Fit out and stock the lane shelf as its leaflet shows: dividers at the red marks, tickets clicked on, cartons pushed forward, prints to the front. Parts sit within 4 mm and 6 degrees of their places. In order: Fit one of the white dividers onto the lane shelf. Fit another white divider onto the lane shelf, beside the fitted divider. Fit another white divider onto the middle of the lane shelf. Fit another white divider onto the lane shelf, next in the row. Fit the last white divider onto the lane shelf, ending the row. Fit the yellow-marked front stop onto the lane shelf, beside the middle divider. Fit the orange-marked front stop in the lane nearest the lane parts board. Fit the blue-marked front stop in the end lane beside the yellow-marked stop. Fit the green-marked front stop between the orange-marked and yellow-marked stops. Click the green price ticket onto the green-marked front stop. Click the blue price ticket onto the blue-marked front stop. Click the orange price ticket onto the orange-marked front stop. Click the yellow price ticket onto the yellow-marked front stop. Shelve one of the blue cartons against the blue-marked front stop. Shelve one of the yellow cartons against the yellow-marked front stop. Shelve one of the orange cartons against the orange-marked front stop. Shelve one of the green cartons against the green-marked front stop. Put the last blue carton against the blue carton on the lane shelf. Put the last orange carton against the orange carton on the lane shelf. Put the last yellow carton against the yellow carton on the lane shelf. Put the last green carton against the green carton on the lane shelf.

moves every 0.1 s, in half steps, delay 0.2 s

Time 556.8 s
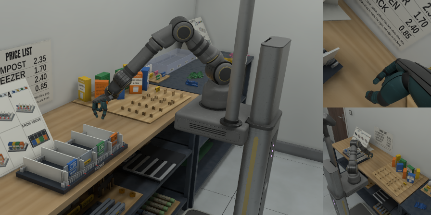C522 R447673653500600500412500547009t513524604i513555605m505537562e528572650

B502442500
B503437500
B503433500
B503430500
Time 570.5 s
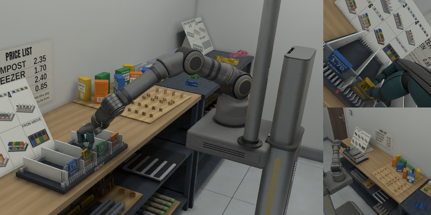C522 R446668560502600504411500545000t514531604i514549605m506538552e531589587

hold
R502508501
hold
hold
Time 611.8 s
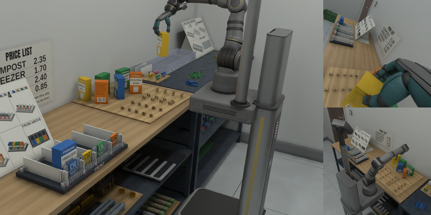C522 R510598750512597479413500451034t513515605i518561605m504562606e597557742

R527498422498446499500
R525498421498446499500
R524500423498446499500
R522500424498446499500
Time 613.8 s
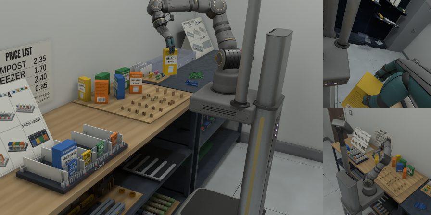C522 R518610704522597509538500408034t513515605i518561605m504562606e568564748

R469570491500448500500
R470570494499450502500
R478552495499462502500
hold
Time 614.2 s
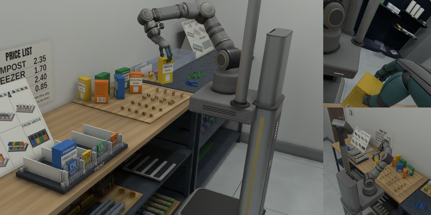C522 R513621702519597515562499422034t513515605i518561605m504562606e555571747

hold
hold
hold
hold
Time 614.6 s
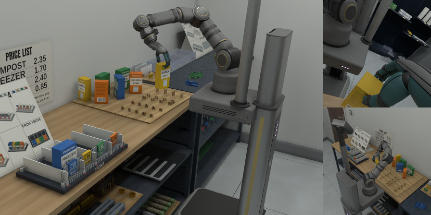C522 R511625702517597516570500428034t513515605i518561605m504562606e552573747

hold
hold
R500498504
hold
hold
R501498503
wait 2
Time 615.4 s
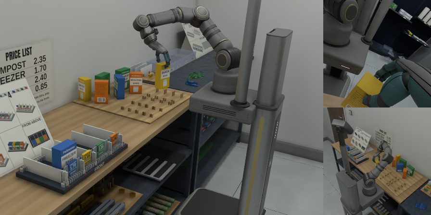C522 R511625702517597516570500428034t513515605i518561605m504562606e552573747

R491522501500484500500
R481544498500468500500
R474562495500454500500
R472568494500452500500
R476558494502456501500
R480546496502466501500
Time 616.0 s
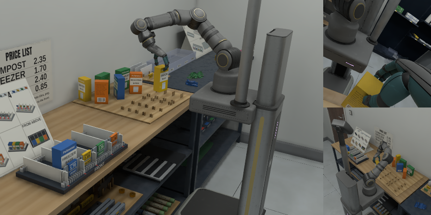C522 R508631702514597519580499440034t513515605i518561605m504562606e545579744

R487528499
hold
R499504502500496500500
hold
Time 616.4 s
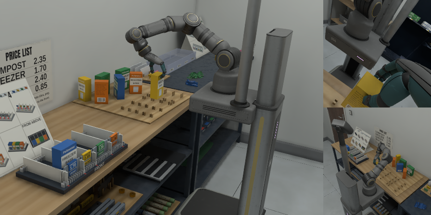C522 R505638701511597521589500455034t513515605i518561605m504562606e540583741

hold
hold
B500503500
B500510500
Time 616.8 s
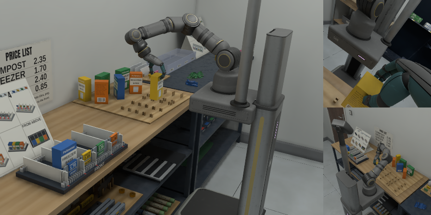C522 R505639701511597522590500456034t513515605i518561605m504562606e540583741

B500518500
B500525500
B500532500
B500539499
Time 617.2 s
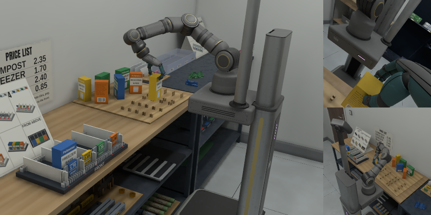C522 R502639695511597522590500456034t513515605i518561605m504562606e537583735

B500546499
Rt501520495i500489498m500492497 B500551500
B500556500
B500561499
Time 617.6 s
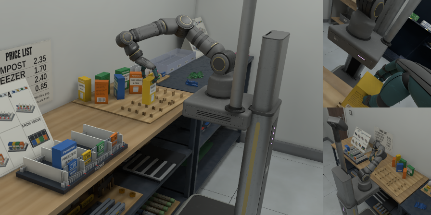C522 R494639678511597522590500456034t513515605i518561605m504562605e529583719

B500566499
B499569499
B499571499
B500573499
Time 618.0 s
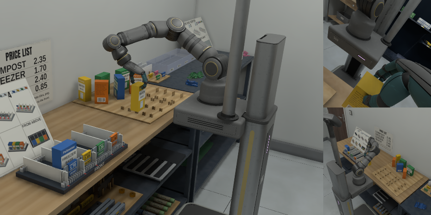C522 R482639654511597522590500456034t513515605i518562606m503562605e518583694

B500574500
B500574500
B500574499
B500573499
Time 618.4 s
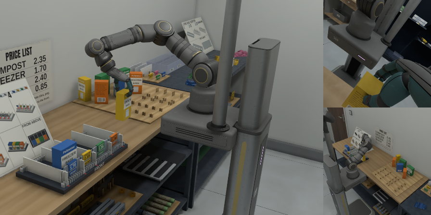C522 R469639626511597522590500456034t513515605i518562606m503562605e504583667

B500571499
B500568500
B500564500
B499560499
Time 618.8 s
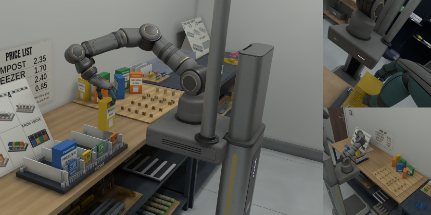C522 R455639599511597522590500455034t513515605i518562606m503562605e491583640

B499555499
B500550500
B500544500
B500538499
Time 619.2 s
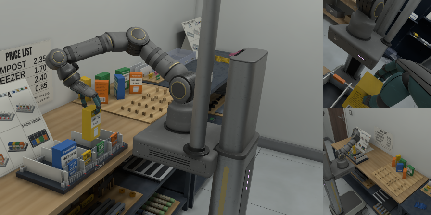C522 R445639578511597522589500455034t513515605i518562606m503562605e481583619

B500531499
B500524500
B500516500
B500508500
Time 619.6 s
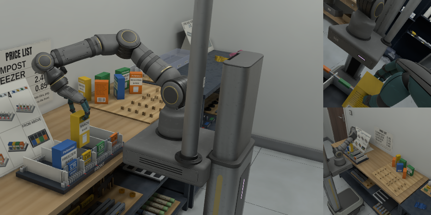C522 R439639566511597522589500455034t513515605i518562606m503562605e475583606

hold
hold
hold
hold
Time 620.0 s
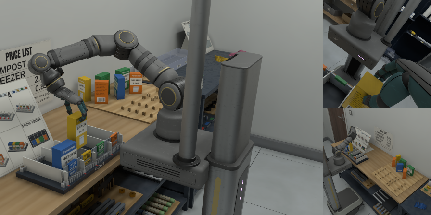C522 R438639565511597522589500455034t513515605i518562606m503562605e474583605

hold
hold
R503510499498498499500
R506520496499498497500
R506530496497498497500
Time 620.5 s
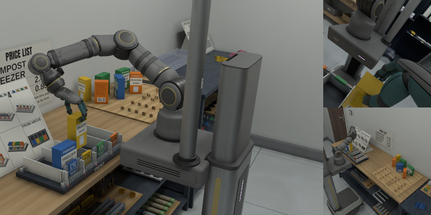C522 R438639564511597521589500455034t513515605i518562606m503562605e474583604

R503532497
R503532499
R502532501
R502540501
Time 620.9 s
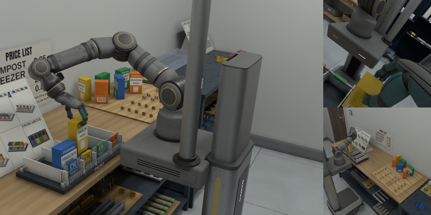C522 R439644564513597521590498456034t513515605i518562606m503562605e472585605

R499550502
R499554502
R502552501
R504542500
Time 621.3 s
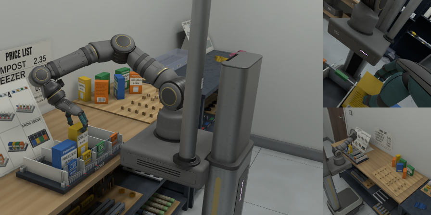C522 R439651563513597520590498456034t513515605i518562606m503562605e471588605

R507532499
R508522497
R508514497
hold
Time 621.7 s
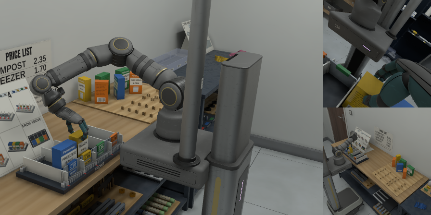C522 R439657563513597520590498456034t513515605i518562606m503562605e470590605

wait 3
Rt501510498i500494499m500496499
Rt500501500i500499500m500499500
Rt500499500i500501500m500501500
Rt500499500i500502500m500502500
Rt500499500i500502500m500502500
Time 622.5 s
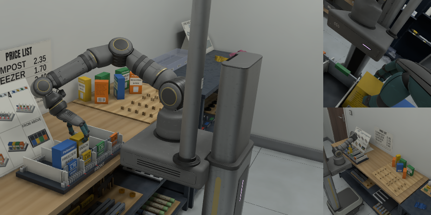C522 R440658563512597520590498456038t513513605i518563606m503563605e470590605

Rt500498500i500503500m500503500
R501500503t500493500i500508500m500507500
Rt500494500i500507500
Rt500497500
hold
R500494500
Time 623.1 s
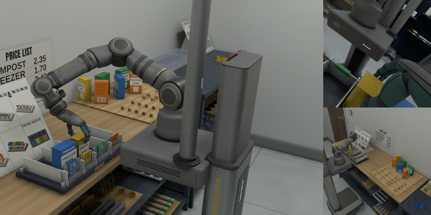C522 R440658563512597520590498456051t513507605i518571606m503570605e470590606

R500484500
R500470500
R501456503
R501450503
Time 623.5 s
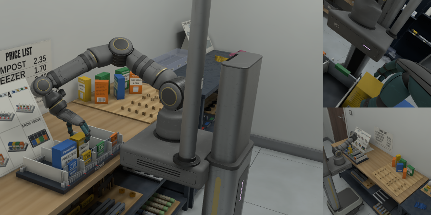C522 R440656563512597520590498456051t513507605i518571606m503571605e470589605

R501450503
R501460503
hold
hold
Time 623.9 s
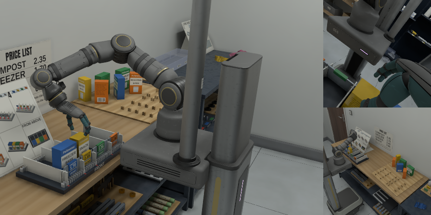C522 R440649563512597520590498456051t513507605i518571606m503571605e472586605

hold
hold
hold
B500497500
B500489500
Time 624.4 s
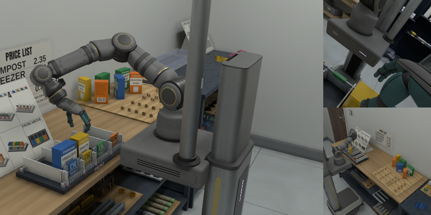C522 R440648563512597520590498456051t513507605i518571606m503571605e472585605

B500477500
B500464500
B500453500
B500444500
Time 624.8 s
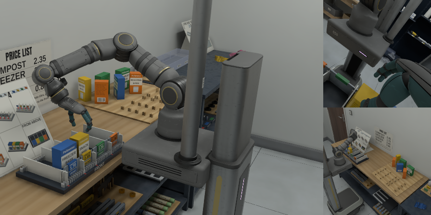C522 R443648568513597521590498456051t513507605i518571606m503571605e476585613

B500438500
B500435501
B500434501
B499436500
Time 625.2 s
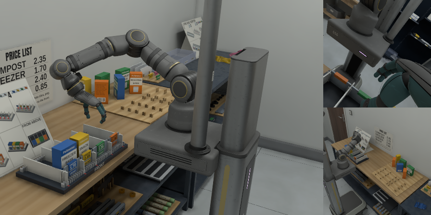C522 R454648590512597520590498456051t513507605i518571606m503571605e487585636

B499441500
B500448500
B500457500
B500468500
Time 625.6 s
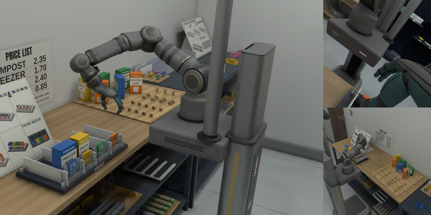C522 R466648614512597520590498456051t513507605i518571606m503571605e499585658

B500481500
hold
hold
hold
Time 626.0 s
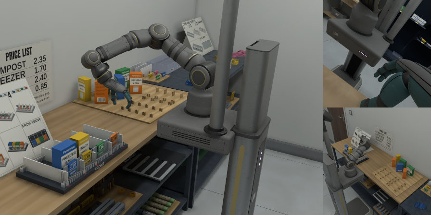C522 R471648624512597520590498456051t513507605i518571606m503571605e503585666

hold
hold
hold
R501500513502508501500
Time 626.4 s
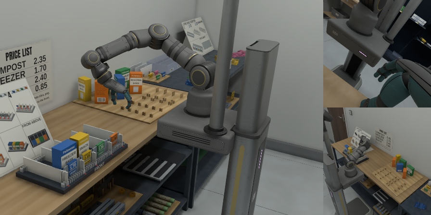C522 R471648624512597520590498456051t513507605i518571606m503571605e503585666

R502500527502518501500
R500500550504536502500
R500500570505552504500
R501500590507566505500
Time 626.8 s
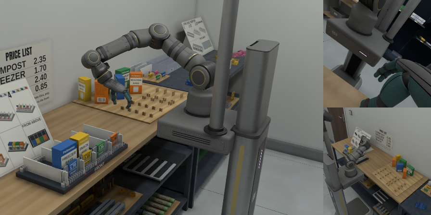C522 R471648626513597521588498452051t513507605i518571606m503571605e504584668

R503500604508576506500
R503500615510584507500
R504502617510586507500
R503502619510588507500
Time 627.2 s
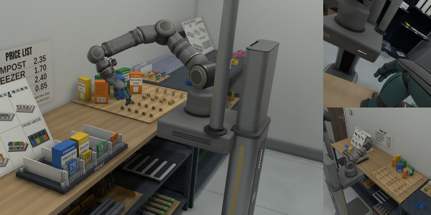C522 R471648639517597519566503425051t513507605i518571606m503571605e515580677

R503502619510588507500
R503500619511588505500
R503500619511588505500
R503502619510586507500
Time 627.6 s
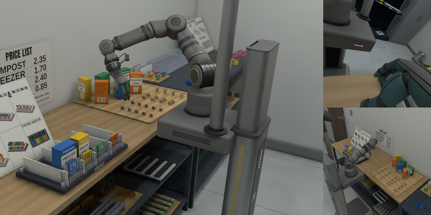C522 R472648657522596515524509403051t513507605i518571606m503571605e527576683

R503502619510586507500
R503502619510586507500e560488513
R503500619510588507500
R503502619510588507500
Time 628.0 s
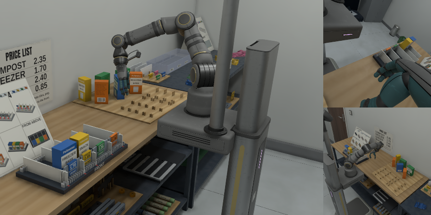C522 R472649675525596509478515404051t513507605i518571606m503571605e537573685

R503502619510588507500
R503502619510586507500
R505500620510586507500
R505500620510586507500
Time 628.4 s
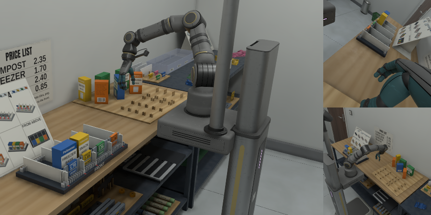C522 R473649693524597502436518426051t513507605i518571606m503571605e544571686

R505500620512588507500
R504502617512588507500
R504502617512588507500
R504500617512588507500
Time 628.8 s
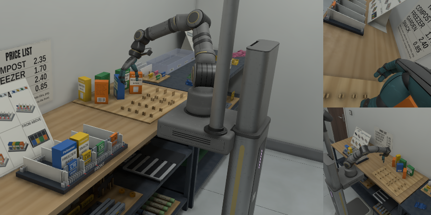C522 R473649711521598497409518464051t513507605i518571606m503571605e547570685

R504500617510588507500
R504500617510586507500
R502500616510586507500
R503502615513586506500
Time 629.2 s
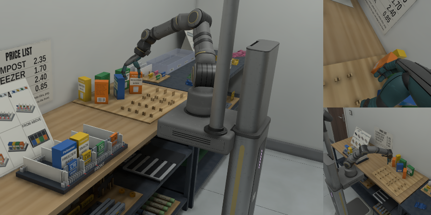C522 R474650729515599493402516511051t513507605i518571606m503571605e546569684

R503502615513588506500
R503500615513588506500
R503500615512588507500
R501500614512586507500
